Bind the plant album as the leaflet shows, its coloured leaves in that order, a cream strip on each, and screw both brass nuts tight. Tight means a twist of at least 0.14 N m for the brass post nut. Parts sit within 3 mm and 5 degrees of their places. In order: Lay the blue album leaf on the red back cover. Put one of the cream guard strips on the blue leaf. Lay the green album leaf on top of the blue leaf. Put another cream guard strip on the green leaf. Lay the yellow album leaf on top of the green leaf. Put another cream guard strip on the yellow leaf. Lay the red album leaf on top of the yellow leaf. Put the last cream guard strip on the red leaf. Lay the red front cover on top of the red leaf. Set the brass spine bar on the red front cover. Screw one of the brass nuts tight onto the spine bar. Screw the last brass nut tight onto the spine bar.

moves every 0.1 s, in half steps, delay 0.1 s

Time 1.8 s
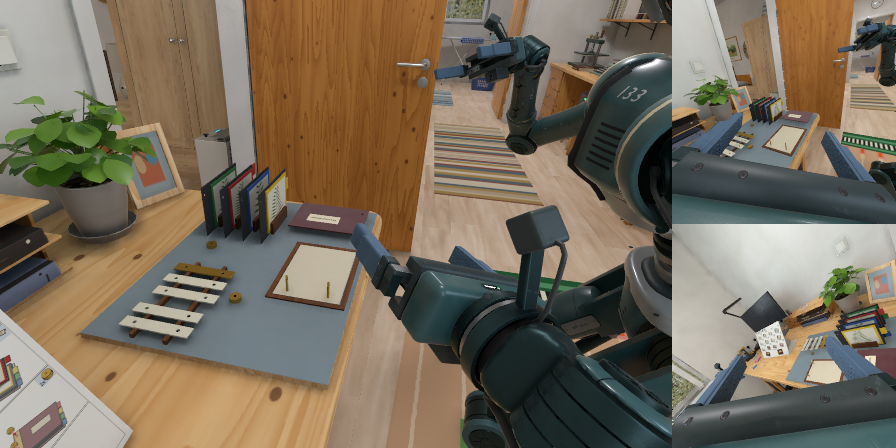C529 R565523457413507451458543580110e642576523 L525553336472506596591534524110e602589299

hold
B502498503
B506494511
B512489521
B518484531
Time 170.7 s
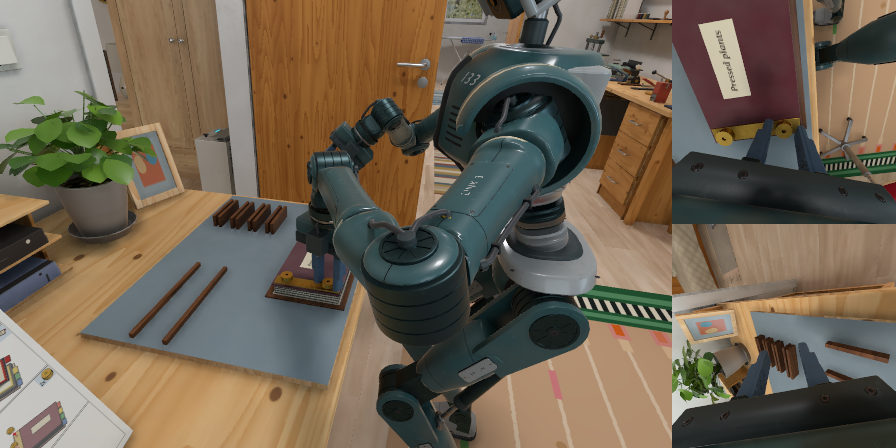C529 R498593485430571508570571492040e566586542 L504611392500600500588500452031e524554320

L500500500500396500500
L500500500500396500500
L500500500500396500500
L500500500500396500500e500500500
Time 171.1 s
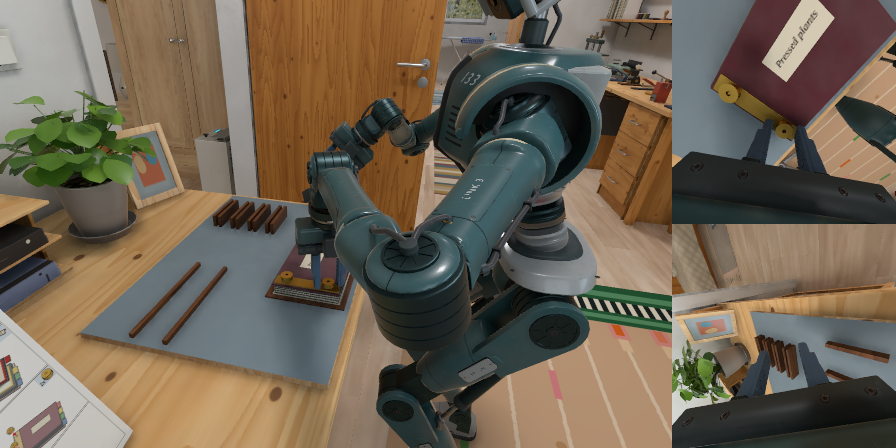C529 R498593485430571508570571492040e566586542 L504611392500600500595500530031e524555320

L500500500500396500500
L500500500500396500500
L500500500500394500500
L500500500500394500500
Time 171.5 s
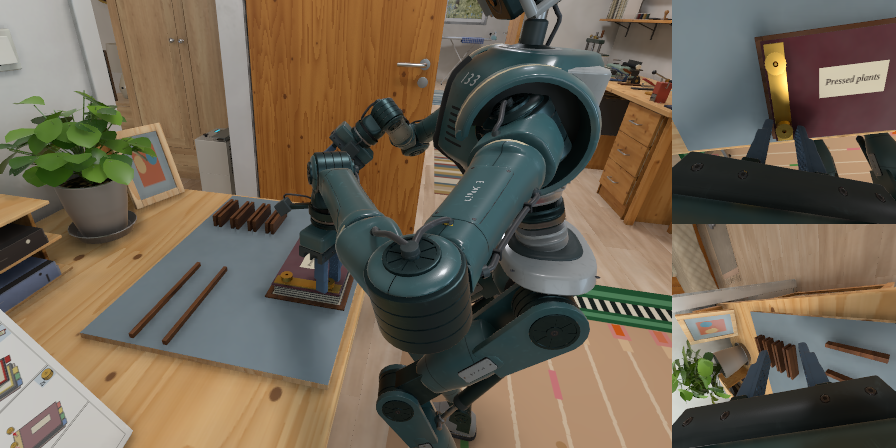C529 R498593485430571508570571492040e566587542 L504611392500600500545500589031e525556320

L500500500501396498500
L500500500500396500500
L500500500498396499500e499504502
L500500500498396499500
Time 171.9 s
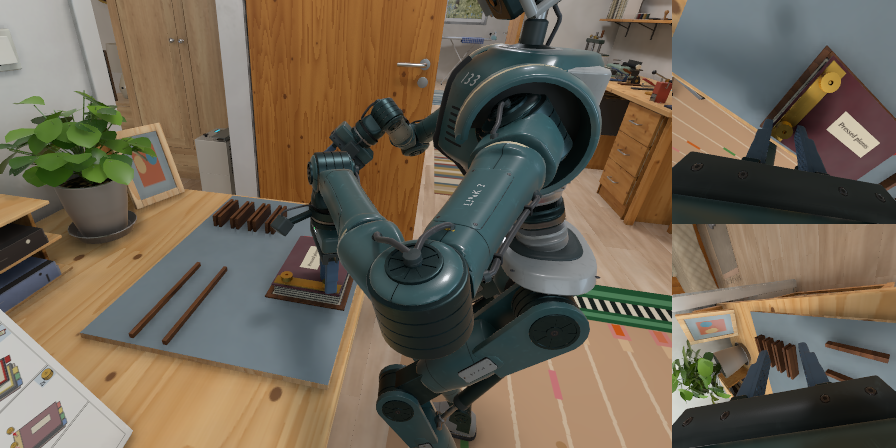C529 R498592485430571508570571492040e566587542 L504611392499600500467500594031e525558320

L500500500500396500500
L502500501500396500500
L500500500500398500500
L500500500500408500500e500500500
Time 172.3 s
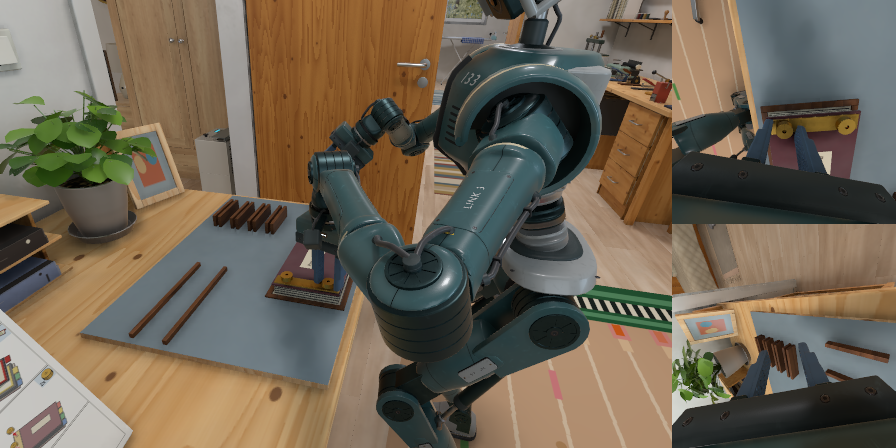C529 R498593485430571508570571492040e566586542 L504611392500600500409500542031e525559320

L500500500500426500500
L500500500500458500500
L500500500501486498500
hold
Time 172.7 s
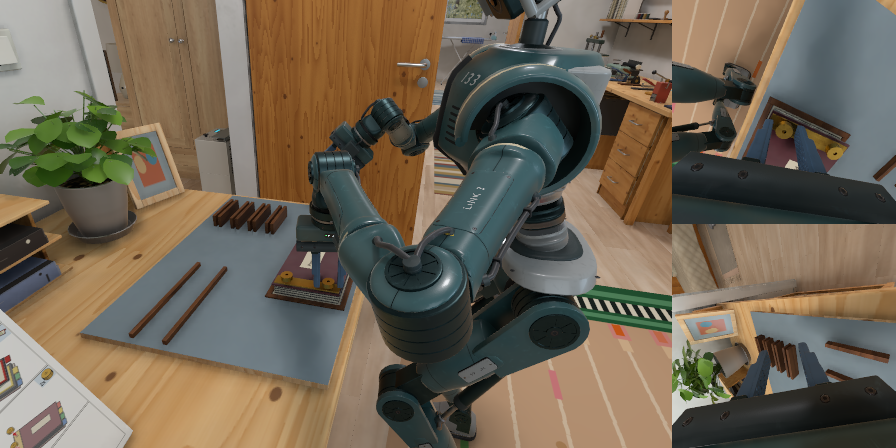C529 R498593485430571508570571492040e566586542 L504611392499600500400499498031e525559320

L500500500500500500469
hold
hold
hold
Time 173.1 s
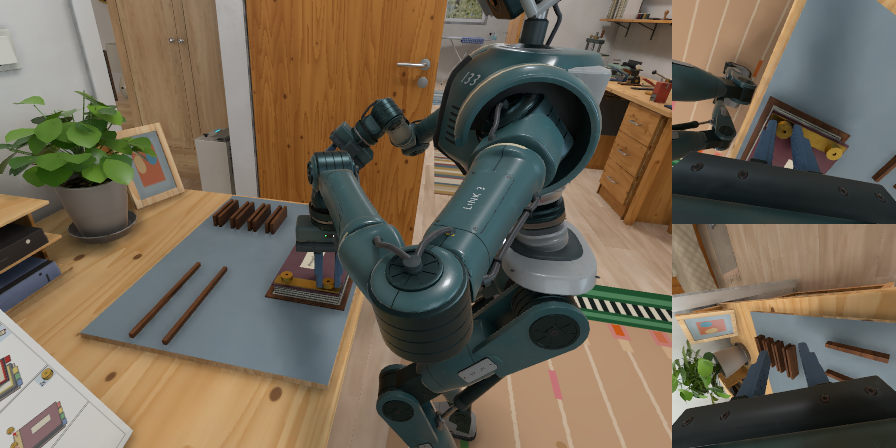C529 R498593485430571508570571492040e566586542 L504610392500600500400500498021e526559320

hold
hold
L500502500500546500500
L500502500500590500500
L500502500500602500500
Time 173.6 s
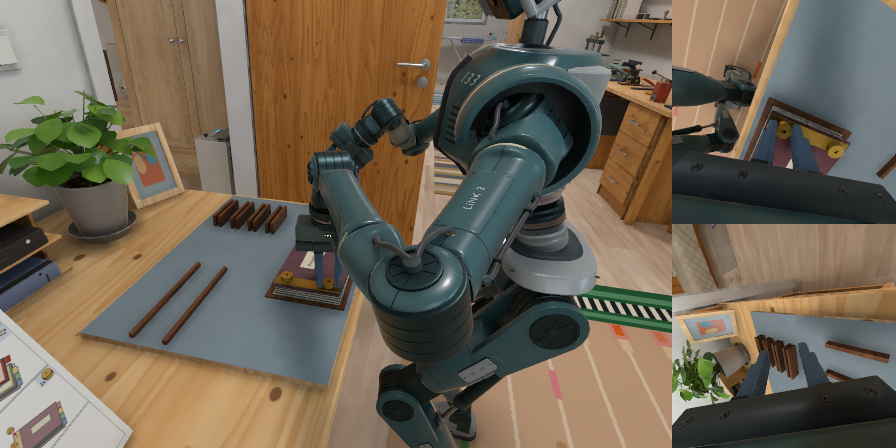C529 R498593485430571508570571492040e566586542 L504610392500600500401500512020e525559320

L500502500500604500500
L500502500500606500500
L500502500500604500500
L500502500502604501500
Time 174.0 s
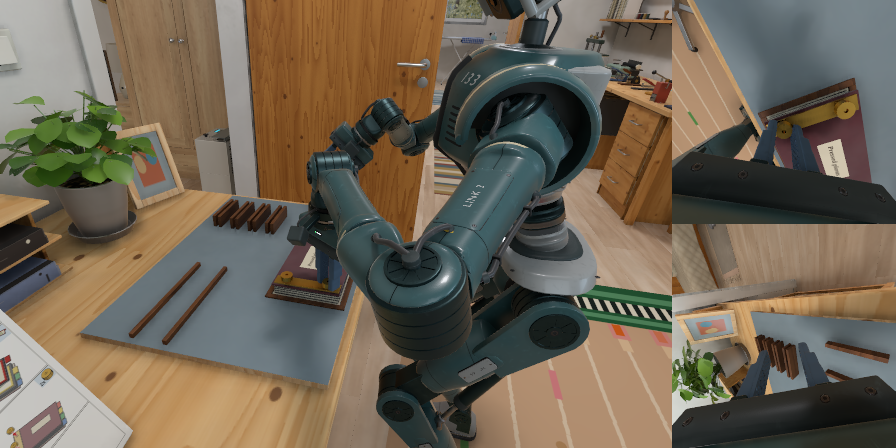C529 R498593485430571508570571492040e566586542 L504611392500600500439500579020e525558320

L500500500502606501500
L500500500500606500500e496490499
L500500500500604500500
L500500500502604501500
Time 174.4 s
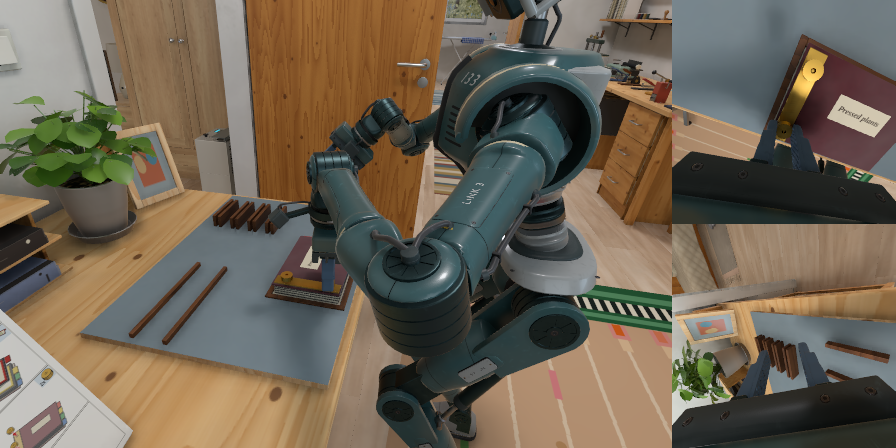C529 R498593485430571508570571492040e566586542 L504611392500600500515500599020e524557320

L500500500502604501500
L500500500502604501500
L500500500500606500500
L500500500500606500500
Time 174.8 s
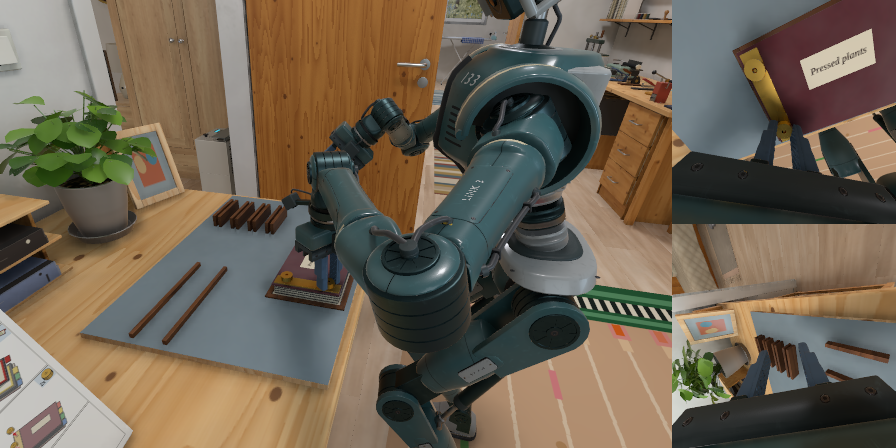C529 R498593485430571508570571492040e566586542 L504611392500600500581500558020e524556320

L500500500500604500500
L500500500500604500500e496488499
L500500500500606500500
L500500500500606500500
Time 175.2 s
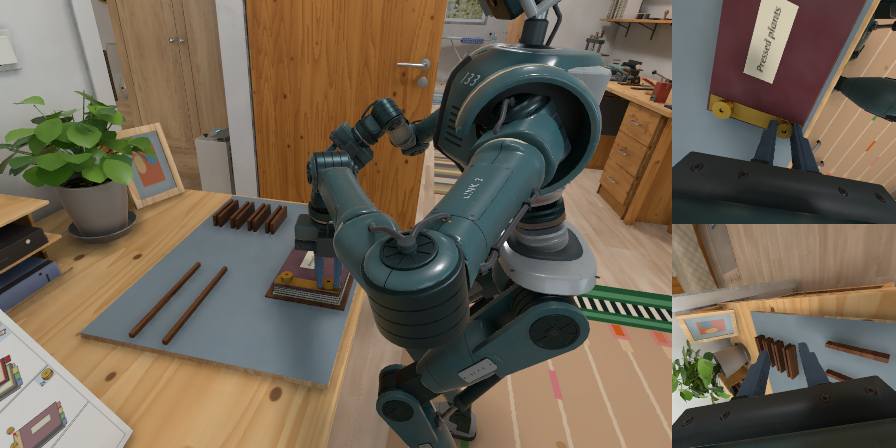C529 R498593485430571508570571492040e566586542 L504611392500600500598500482020e524554320

L500500500502600501500
L500500500500576500500
L500500500500550500500
L500500500500538500500
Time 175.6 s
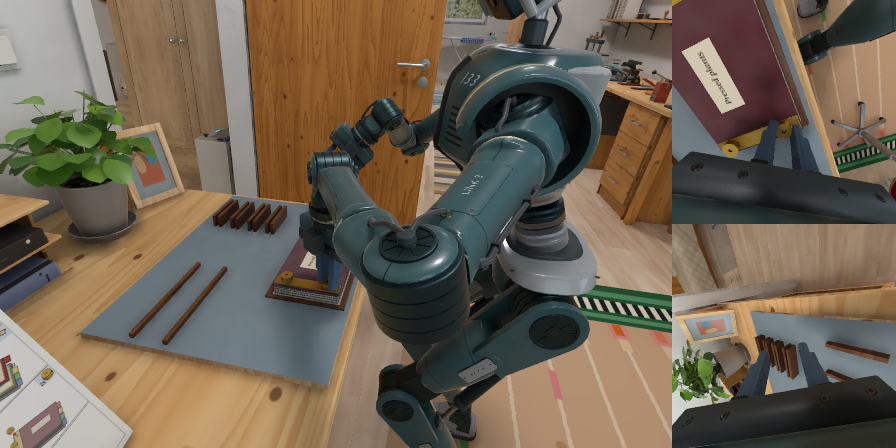C529 R498593485430571508570571492040e566587542 L504611392500600500563500422020e523553320

L500500500500536500500
L500500500500536500500
L500500500500536500500
L500500500500536500500
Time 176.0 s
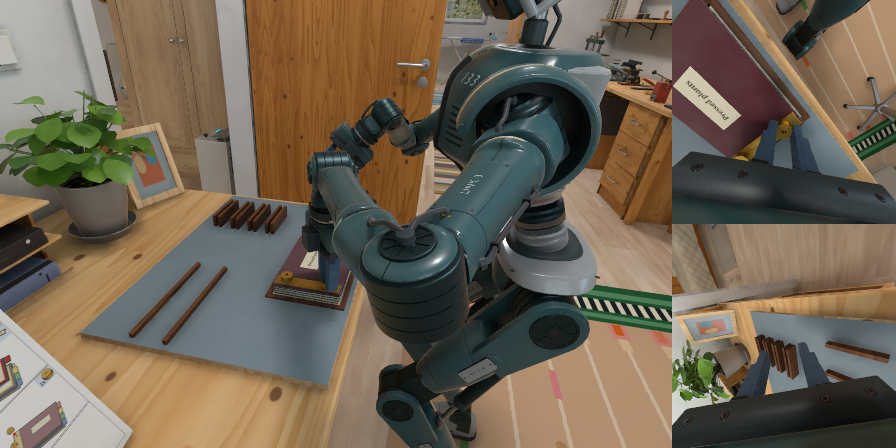C529 R498593485430571508570571492040e566587542 L504611392500600500539500408020e523553320

L500500500500486500500
hold
hold
hold
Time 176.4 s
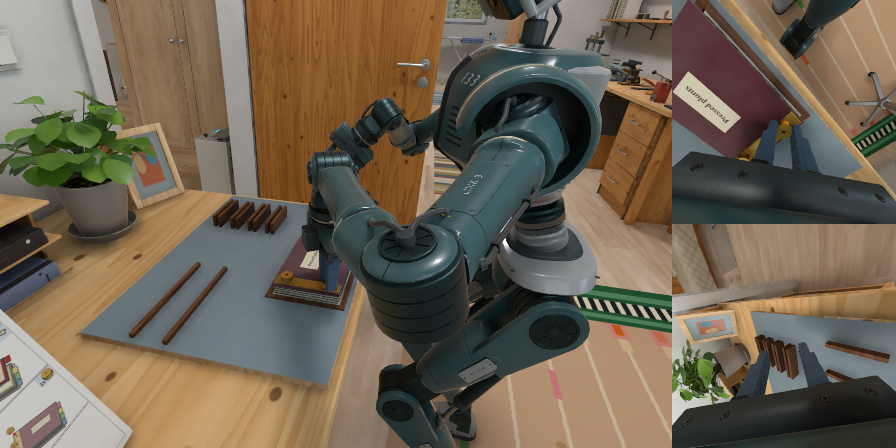C529 R498593485430571508570571492040e566586542 L504611392500600500538500408020e523553320

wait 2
L500500500500500500526
L500498500
L500496500
L499484502500498500500
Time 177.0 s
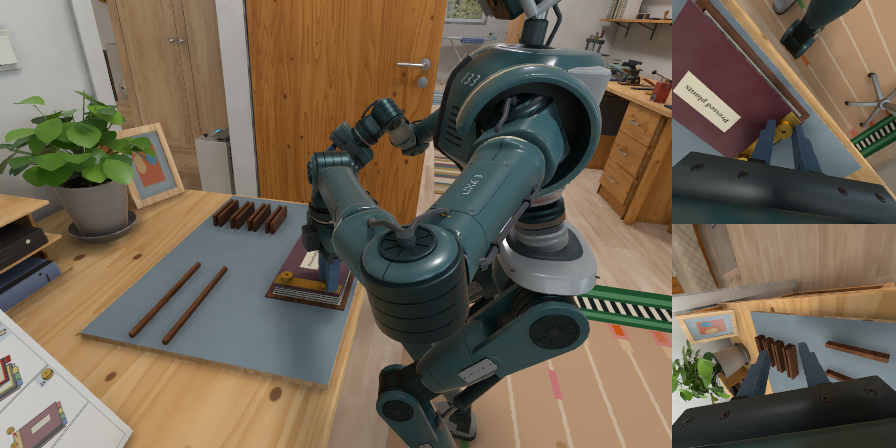C529 R498593485430571508570571492040e566587542 L504611392500600500538500408028e523553320

L498474503503498500500
L496468512510494500500
L493468520517490500500
L487472528524486500500
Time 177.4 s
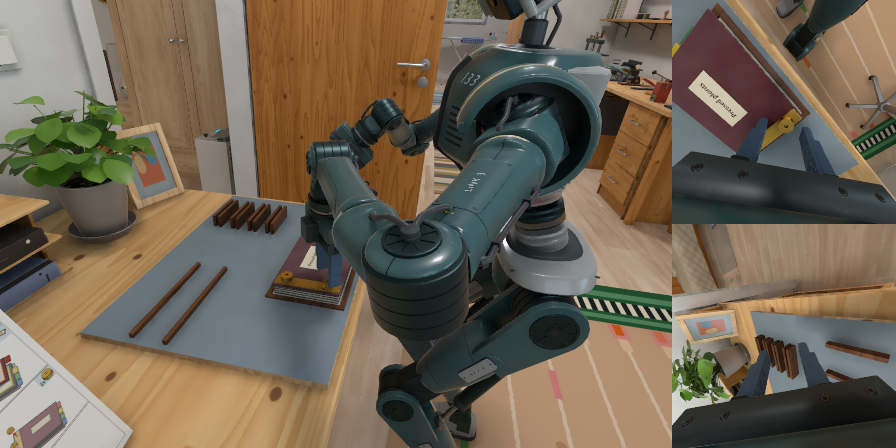C529 R498593485430571508570571492040e566587542 L504606394500600503541503409046e524552319

L487478532530484499500
L486480534530484499500
L486480534530484499500
L486480534532484500500
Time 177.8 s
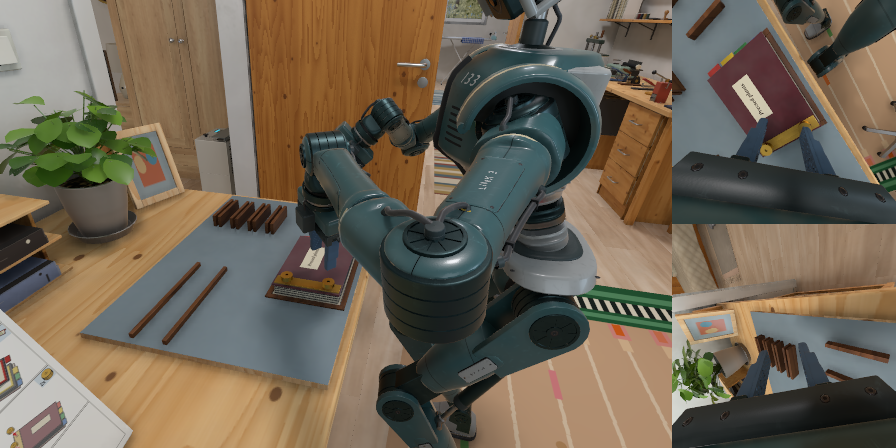C529 R498593485430571508570571492040e566587542 L501600400499597524550521416046e527550317

L486480534532484500500
L486478534532482500500
L486478534530482499500
L487478532530484499500
